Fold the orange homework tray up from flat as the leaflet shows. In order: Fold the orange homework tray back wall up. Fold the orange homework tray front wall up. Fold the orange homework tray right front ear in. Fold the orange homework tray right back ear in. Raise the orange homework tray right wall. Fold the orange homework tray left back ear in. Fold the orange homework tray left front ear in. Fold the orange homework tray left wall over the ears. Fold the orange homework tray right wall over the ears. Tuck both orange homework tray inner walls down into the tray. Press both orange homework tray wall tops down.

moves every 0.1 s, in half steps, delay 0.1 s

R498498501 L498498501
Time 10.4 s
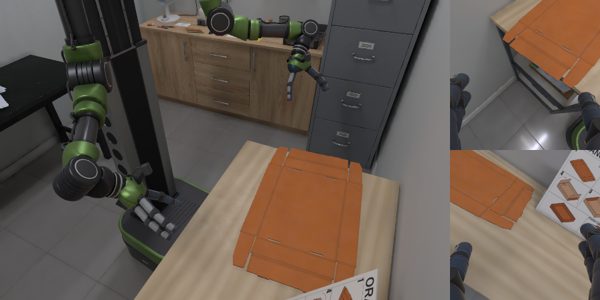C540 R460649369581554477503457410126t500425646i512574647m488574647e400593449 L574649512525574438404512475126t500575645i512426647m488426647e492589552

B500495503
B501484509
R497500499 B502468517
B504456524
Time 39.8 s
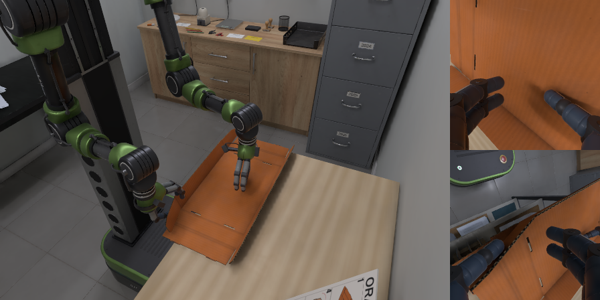C540 R453680405537581545552442562051t500466645i512534647m488534647e375633444 L506688430485582445525557578048t500532644i512467647m488467647e455632513

R596476568503494497500
R575488593
R544504612506496498500
R515516619505494496500
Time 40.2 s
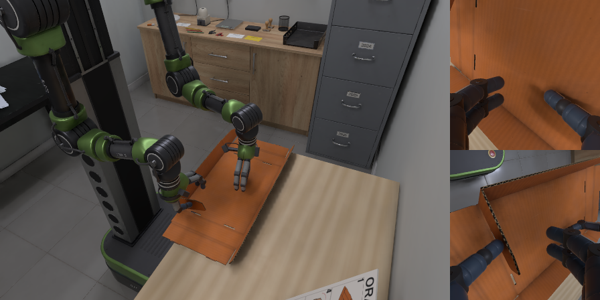C540 R469676412536580547550440563051t500465645i512534647m488534647e382634436 L506688430484582445525557578047t500532644i512467647m488467647e455632513

R488526606507494495500
R470528583505494496500
R475520551
R488508520
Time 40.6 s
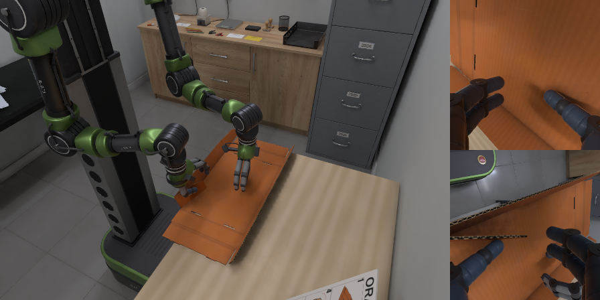C540 R469679429537578550547438563051t500465645i512534647m488534647e375634436 L506688430484582445525557578047t500532644i512467647m488467647e455632513

R512488470504500499500
R527470421506500498500
R516462384
R502464368502500499500
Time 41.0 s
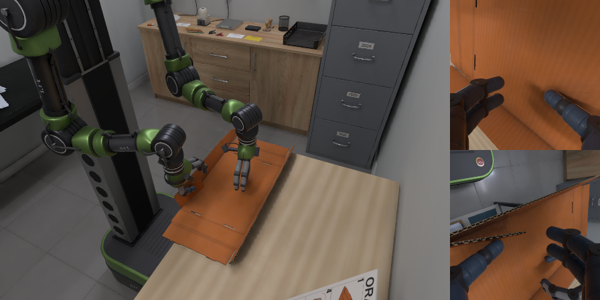C540 R469678428537577552545436562051t500466645i512534647m488534647e375634437 L506688430485582445525557578047t500532644i512467647m488467647e455632513

R513474370500502500500
R541484374498506501500
R575492384
R593496392496502501500
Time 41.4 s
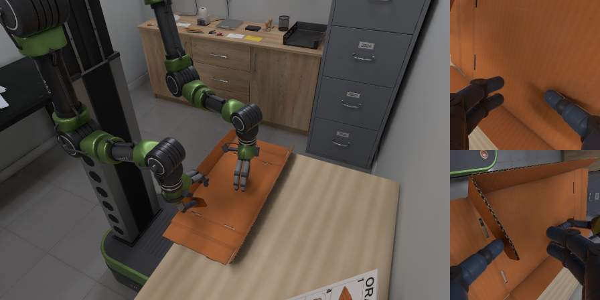C540 R471674407538576553545435561051t500466645i512534647m488534647e387635434 L506688430485582445525557578048t500532644i512467647m488467647e455632513

R606500404495496504500
R612500415491490506500
R620500422491488506500
R623500425491486504500
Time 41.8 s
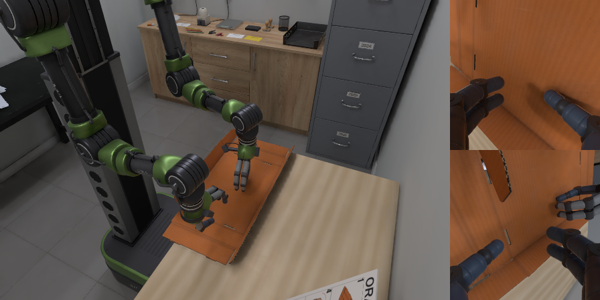C540 R487674390536577552546437562051t500466645i512534647m488534647e405633421 L506688430484582445525557578047t500532644i512467647m488467647e455632513

R625500425491486504500
R621508426491486504500
R589536448493490503500
R544564476
